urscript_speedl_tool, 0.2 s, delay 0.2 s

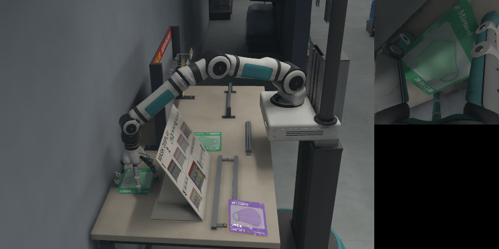R -260 1043 1463, 0 100 0, -100 0 8, 151, tips 0 -83 147, 110 -36 132, 49 68 147, -49 68 147, -110 -36 131. Base. Camera 1057, -2 48 88, 100 5 0

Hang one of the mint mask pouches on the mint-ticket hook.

speedl(in_tool([0.000, 0.000, 0.000, 0.00, 0.00, 0.00]), a=5)
rq_move(20)
set_thumb([0.000, 0.000, 0.000])
set_index([-0.003, 0.001, 0.005])
set_middle([0.000, 0.000, 0.000])
set_ring([0.000, 0.000, 0.000])
set_little([0.006, 0.004, 0.006])
set_base([0.000, 0.000, 0.00])
